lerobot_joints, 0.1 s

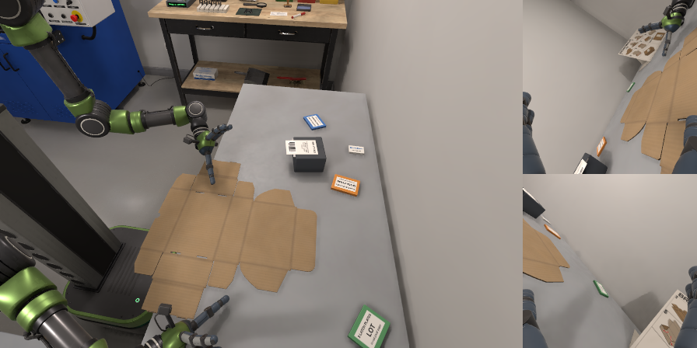R joints 25 20 59 73 -76 -60, 702 -278 110, 84 49 23, 14 -61 78, 126, tips 0 -104 126, 12 101 129, -12 101 129. L joints 23 -1 91 65 -87 -58, 566 180 128, 71 -69 18, -22 -45 -87, 126, tips 0 104 126, 12 -101 129, -12 -101 129. Torso joints 682. Base. Camera 803 -412 753, -11 65 -75, 99 17 0
{"right_j1.pos": 25.3, "right_j2.pos": 19.5, "right_j3.pos": 58.6, "right_j4.pos": 73.0, "right_j5.pos": -75.9, "right_j6.pos": -60.2, "right_grip.pos": 100, "right_thumb_x.pos": 0.0, "right_thumb_y.pos": -103.9, "right_thumb_z.pos": 126.1, "right_index_x.pos": 11.5, "right_index_y.pos": 101.2, "right_index_z.pos": 129.3, "right_middle_x.pos": -11.5, "right_middle_y.pos": 101.2, "right_middle_z.pos": 129.3, "left_j1.pos": 22.9, "left_j2.pos": -1.3, "left_j3.pos": 91.3, "left_j4.pos": 65.1, "left_j5.pos": -86.8, "left_j6.pos": -57.9, "left_grip.pos": 100, "left_thumb_x.pos": 0.0, "left_thumb_y.pos": 103.9, "left_thumb_z.pos": 126.1, "left_index_x.pos": 11.5, "left_index_y.pos": -101.2, "left_index_z.pos": 129.3, "left_middle_x.pos": -11.5, "left_middle_y.pos": -101.2, "left_middle_z.pos": 129.3, "t1.pos": 681.7, "forward.pos": 0.0, "left.pos": 0.0, "turn_left.pos": 0.0}

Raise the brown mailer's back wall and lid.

{"right_j1.pos": 22.9, "right_j2.pos": 27.3, "right_j3.pos": 42.2, "right_j4.pos": 80.1, "right_j5.pos": -74.5, "right_j6.pos": -61.9, "right_grip.pos": 100, "right_thumb_x.pos": 0.0, "right_thumb_y.pos": -103.2, "right_thumb_z.pos": 126.8, "right_index_x.pos": 11.5, "right_index_y.pos": 102.4, "right_index_z.pos": 128.2, "right_middle_x.pos": -11.5, "right_middle_y.pos": 102.4, "right_middle_z.pos": 128.2, "left_j1.pos": 21.9, "left_j2.pos": -4.3, "left_j3.pos": 91.1, "left_j4.pos": 68.4, "left_j5.pos": -92.5, "left_j6.pos": -59.3, "left_grip.pos": 100, "left_thumb_x.pos": 0.0, "left_thumb_y.pos": 104.0, "left_thumb_z.pos": 126.0, "left_index_x.pos": 11.5, "left_index_y.pos": -102.6, "left_index_z.pos": 128.0, "left_middle_x.pos": -11.5, "left_middle_y.pos": -102.6, "left_middle_z.pos": 128.0, "t1.pos": 681.7, "forward.pos": 0.1, "left.pos": 0.1, "turn_left.pos": 0.0}
